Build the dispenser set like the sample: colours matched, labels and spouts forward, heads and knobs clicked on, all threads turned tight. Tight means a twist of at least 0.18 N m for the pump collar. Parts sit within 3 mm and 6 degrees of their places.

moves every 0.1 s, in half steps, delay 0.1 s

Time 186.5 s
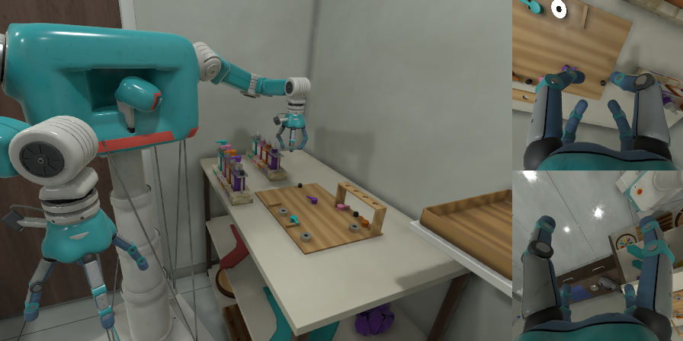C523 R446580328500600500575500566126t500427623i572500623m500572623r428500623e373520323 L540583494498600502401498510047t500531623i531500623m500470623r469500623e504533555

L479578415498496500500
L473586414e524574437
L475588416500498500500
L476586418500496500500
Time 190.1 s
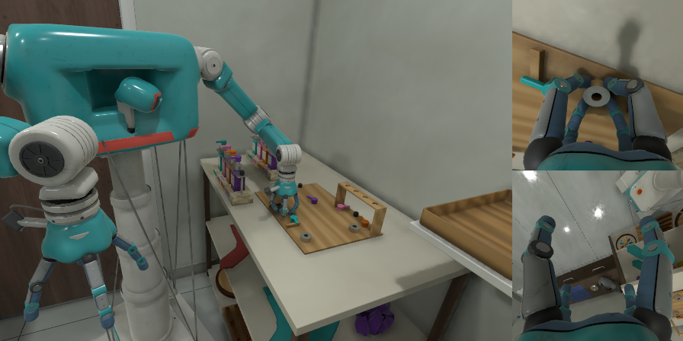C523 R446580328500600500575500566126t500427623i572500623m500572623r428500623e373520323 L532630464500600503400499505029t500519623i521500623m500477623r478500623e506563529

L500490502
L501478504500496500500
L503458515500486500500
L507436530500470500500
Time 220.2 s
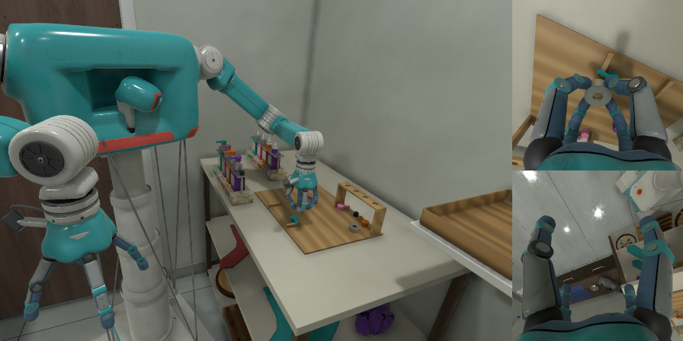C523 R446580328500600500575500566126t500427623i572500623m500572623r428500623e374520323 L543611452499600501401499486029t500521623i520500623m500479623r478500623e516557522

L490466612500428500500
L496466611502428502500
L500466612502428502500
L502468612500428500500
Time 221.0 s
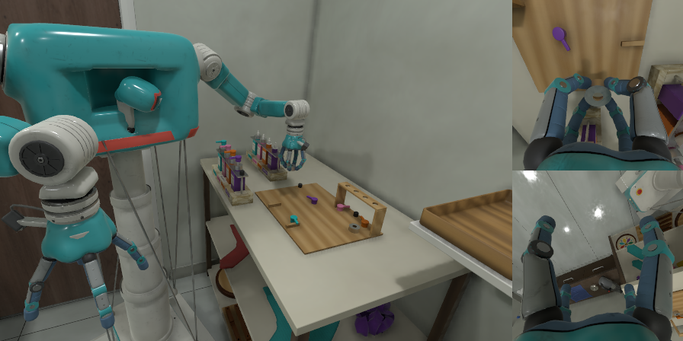C523 R446580328500600500575500566126t500427623i572500623m500572623r428500623e374520323 L539597501499600500468500405029t500521623i520500623m500479623r478500623e490549555

L465468603500430500500
L461468605500428500500
L463466605502428502500
L466468606502430502500
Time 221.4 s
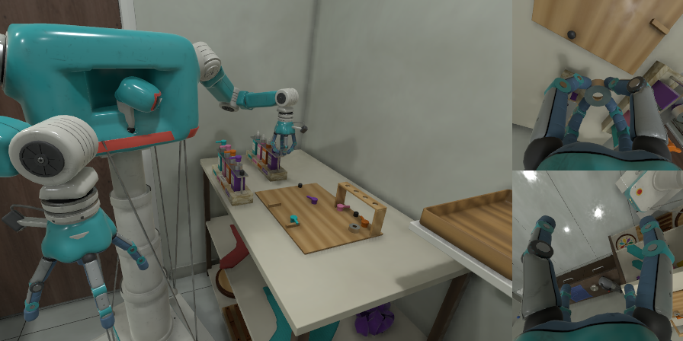C523 R446580328500600500575500566126t500427623i572500623m500572623r428500623e374520323 L531590523499600500522501402029t500521623i520500623m500479623r478500623e470547563

L468468608502430500500
L472466611502428500500
L476466611500426502500
L479470606500430502500
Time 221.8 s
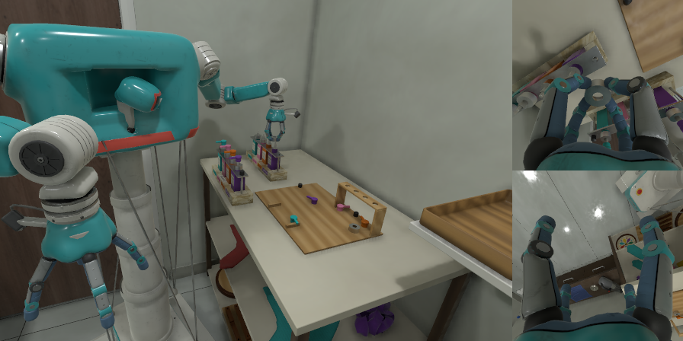C523 R446580328500600500575500566126t500427623i572500623m500572623r428500623e374520323 L525583547498600501570502429029t500521623i520500623m500479623r478500623e456545565

L482480598502436502500e472484507
L486506575502452500500
L491532549502470500500
L496540524500484500500
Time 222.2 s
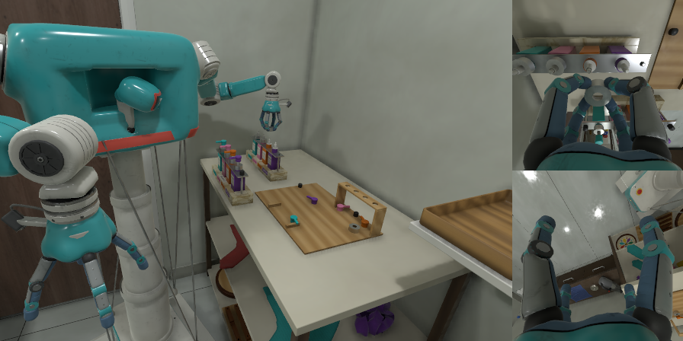C523 R446580328500600500575500566126t500427623i572500623m500572623r428500623e374520323 L521582566497600500593503464029t500521623i520500623m500479623r478500623e452544565

L499532506
L502516500
L500504500
hold
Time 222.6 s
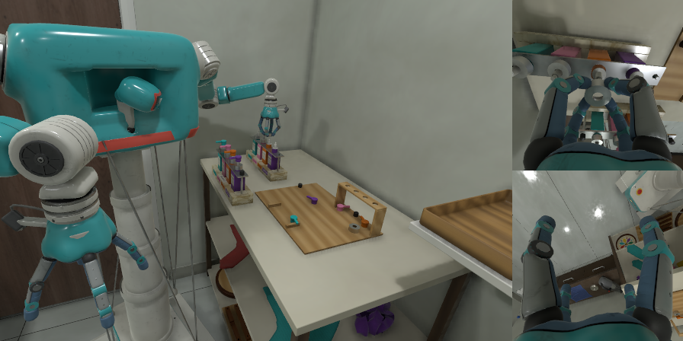C523 R446580328500600500575500566126t500427623i572500623m500572623r428500623e374520323 L521588568497600500595503469029t500521623i520500623m500479623r478500623e451546564

hold
hold
L502508500
L504518499502500500500
L506526499
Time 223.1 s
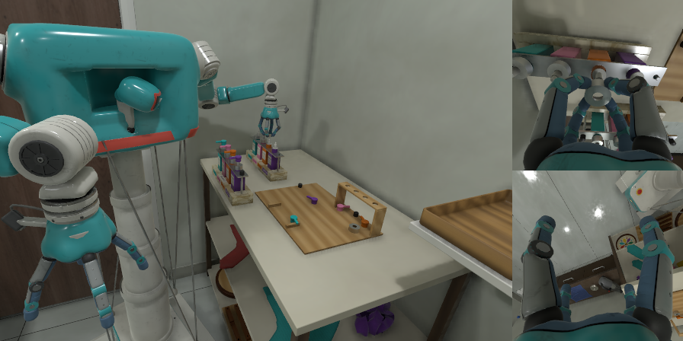C523 R446580328500600500575500566126t500427623i572500623m500572623r428500623e374520323 L521590568497600500595503468029t500521623i520500623m500479623r478500623e451547563

L504528501
L500526500
L500520500
L498514500
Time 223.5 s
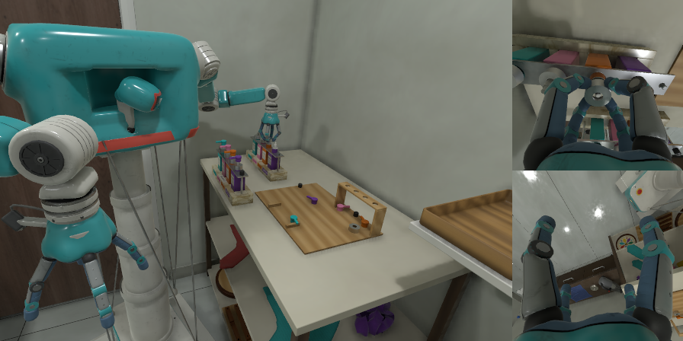C523 R446580328500600500575500566126t500427623i572500623m500572623r428500623e374520323 L522596568497600501595503468029t500521623i520500623m500479623r478500623e451550562

L498512502
L498510502
L500508500
hold
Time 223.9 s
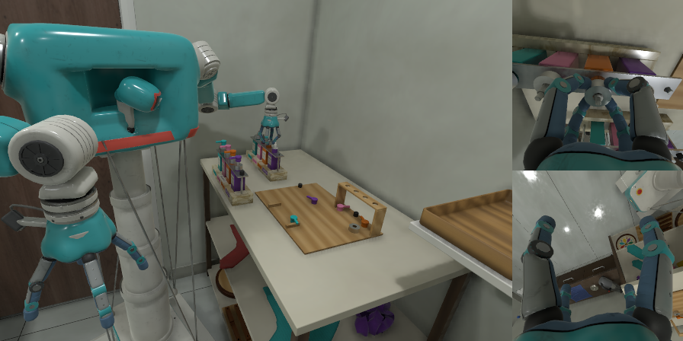C523 R446580328500600500575500566126t500427623i572500623m500572623r428500623e374520323 L521598568497600501595503468028t500521623i520500623m500479623r478500623e451550561

hold
L500506502500528502500
L500508502500560502500
L500506500500586502500
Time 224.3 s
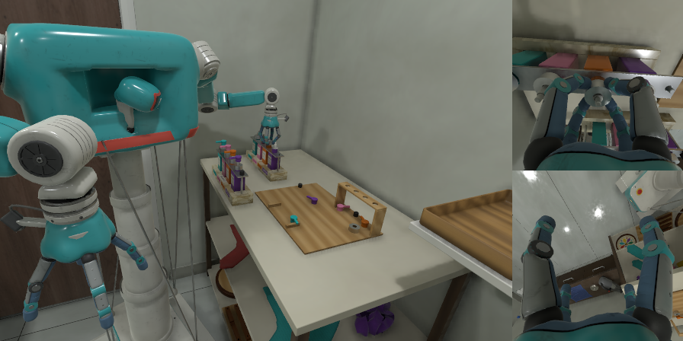C523 R446580328500600500575500566126t500427623i572500623m500572623r428500623e374520323 L521598568497600502589503455028t500521623i520500623m500479623r478500623e451548563

L498500500500602500500
L498500500498610500500e497474514
L500500502500612502500e501484508
L500500502500612502500e500496502
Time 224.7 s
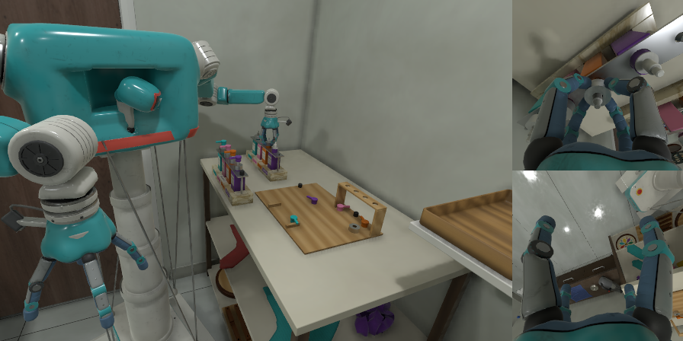C523 R446580328500600500575500566126t500427623i572500623m500572623r428500623e374520323 L521599568497600501533502405028t500521623i520500623m500479623r478500623e451543566

L498500502500612500500e498504498
L498500502500612500500e498500500
L499500504500612500500e500500500
L499500504502612500500e500504498
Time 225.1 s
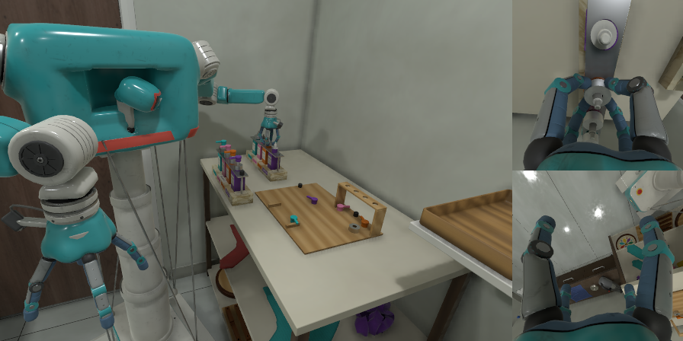C523 R446580328500600500575500566126t500427623i572500623m500572623r428500623e374520323 L521599568498600501450500413028t500521623i520500623m500479623r478500623e450543566

L498500502502612500500e500500500
L500500502500612502500e500504498
L500500502500612502500e500496502
L500500502500612500500e500500500
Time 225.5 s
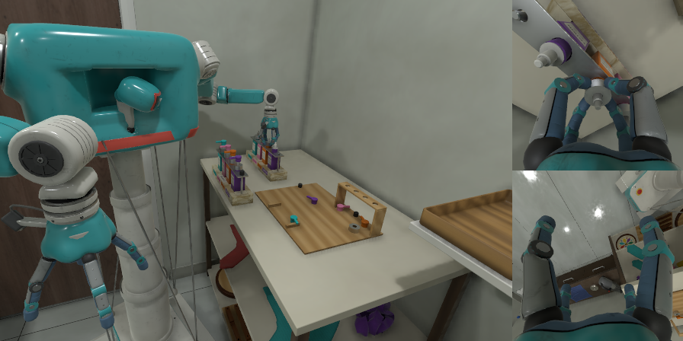C523 R446580328500600500575500566126t500427623i572500623m500572623r428500623e374520323 L521599568497600501402498480028t500521623i520500623m500479623r478500623e450543566

L500500502502612500500e501506496
L500500502502612500500e500500500
L500500502500612500500e500502500
L500500502500612502500e502496502
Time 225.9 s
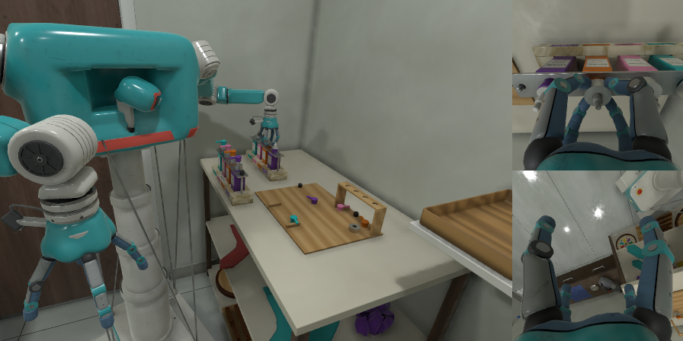C523 R446580328500600500575500566126t500427623i572500623m500572623r428500623e374520323 L521599568498600501420497560028t500521623i520500623m500479623r478500623e450543566

L500500502500612502500e502498500
L500500502500612500500e501506496
L500500500500614500500e500500500
L500500500502614500500e500500500
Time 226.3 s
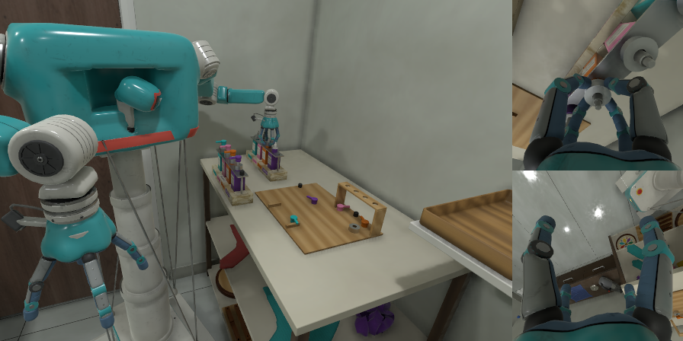C523 R446580328500600500575500566126t500427623i572500623m500572623r428500623e374520323 L521599568497600501492499600028t500521623i520500623m500479623r478500623e450543566

L500500502500612500500e502500500
L500500500500612500500e500500500
L500500500500612500500
L500500500500612500500e503470515
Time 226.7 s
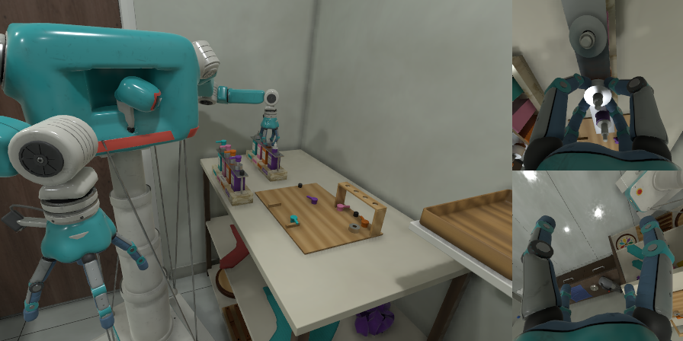C523 R446580328500600500575500566126t500427623i572500623m500572623r428500623e374520323 L521600568497600501570501572028t500521623i520500623m500479623r478500623e450541567

L500500500500604502500t500488494m499518491r517501493
L500500500500564500500
L500500500500524500500
hold
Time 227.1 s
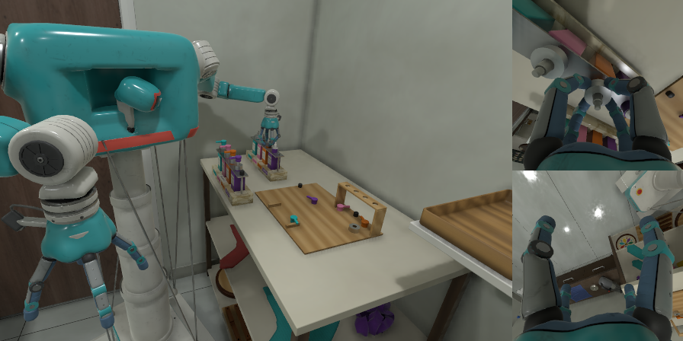C523 R446580328500600500575500566126t500427623i572500623m500572623r428500623e374520323 L521600568497600501598502519028t500521622i520500623m500479623r478500623e451536569

hold
L498500502500498500500t500491496i487500494m499514494r513500495
L498500502500492500500t500497499i495500499m500505499r505500499
L500500500500470500500t500501500i501500500m500499500r499500500
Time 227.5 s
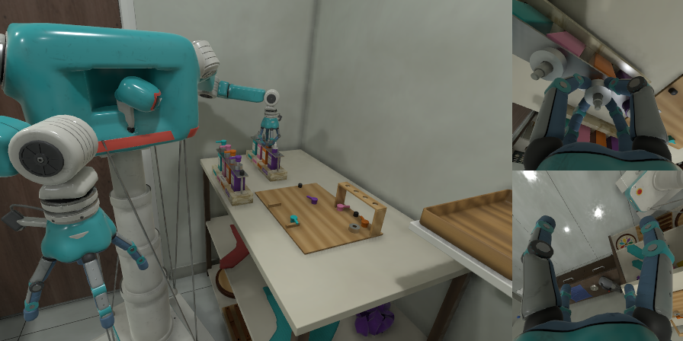C523 R446580328500600500575500566126t500427623i572500623m500572623r428500623e374520323 L521600568497600502598503520029t500521622i521500623m500479623r478500623e451536569

L500500500500442500500t500502500i502500500m500498500r498500500
L500500502500414500500t500503500i503500500m500497500r497500500e497536483
L500500502500396500500t500503500i503500500m500497500r497500500
L500498500500390500500
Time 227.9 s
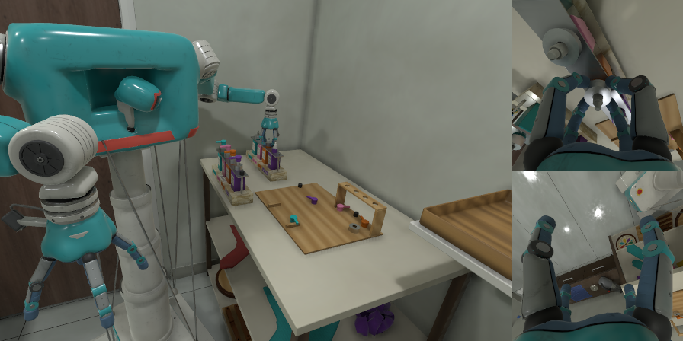C523 R446580328500600500575500566126t500427623i572500623m500572623r428500623e374520323 L521600568497600501570502572035t500524623i524500623m500475623r475500623e451542566

L500496500500388498500i503500500e498544475
L500498500500388498500t500501500m500499500
L498498500500388500500t500501500m500499500
L500498500500388500500m500499500r499500500e507544471
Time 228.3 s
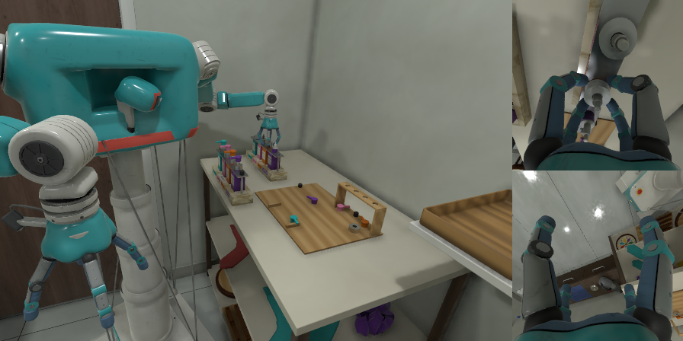C523 R446580328500600500575500566126t500427623i572500623m500572623r428500623e374520323 L521600568497600501492499600038t500526623i526500623m500474623r474500623e451551561

L500498500500388500500e508534477
L500498500500388500500t500501500e506518487
L500498500500388500500e503506494
L500498500500388500500e502500498
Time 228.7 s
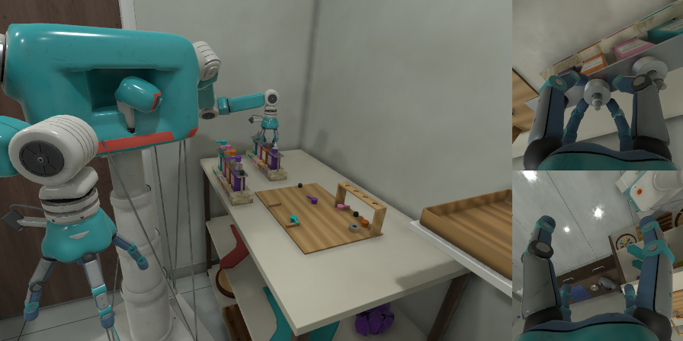C523 R446580328500600500575500566126t500427623i572500623m500572623r428500623e374520323 L521600568497600501420498560040t500527623i526500623m500473623r473500623e452556557

L500498498500388500500e502498502
L500498498500388500500e502502498
L500498500500388500500e502502498
L500498500498388500500e500498502
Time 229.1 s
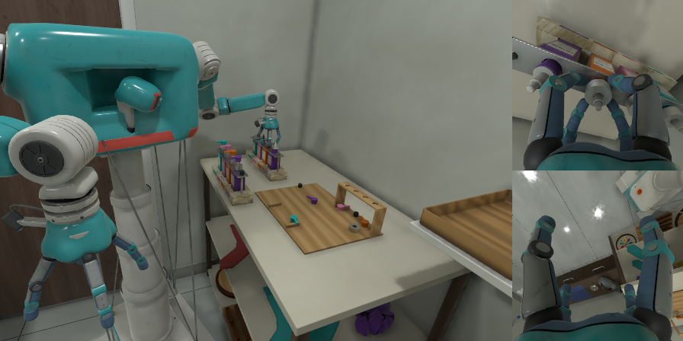C523 R446580328500600500575500566126t500427623i572500623m500572623r428500623e374520323 L522600567497600501402497480040t500527623i527500623m500473623r473500623e452557557

L500498500500388500500e500498502
L500498500500388500500e500500500
L500498500500388498500e500504498
L500498502500388500500e500502498
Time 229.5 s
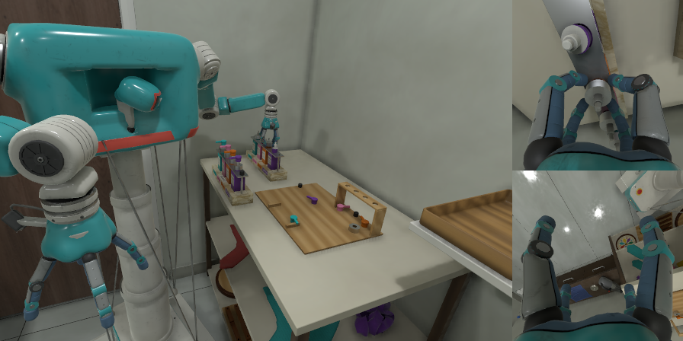C523 R446580328500600500575500566126t500427623i572500623m500572623r428500623e374520323 L522600567497600501451499413040t500527623i527500623m500473623r473500623e452557557

L500498500500386500500e500496502
L500498500500388500500e500498502
L500498502500388500500e500500500
L500496502500388500500e500502498
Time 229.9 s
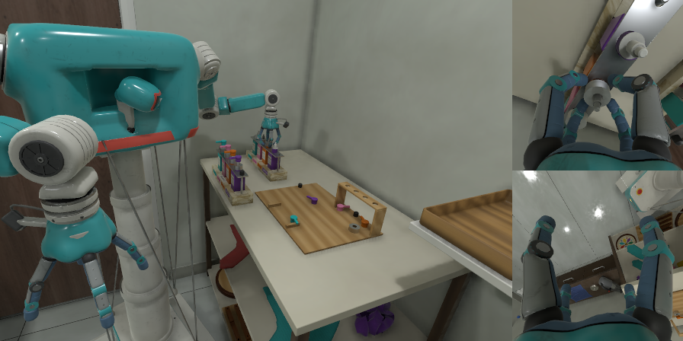C523 R446580328500600500575500566126t500427623i572500623m500572623r428500623e374520323 L522600567497600500533502406040t500527623i527500623m500473623r473500623e452556557

L500498500500388500500e500500500
L500498500500386500500
L500498502500394500500e508528477
L498498502500434500500
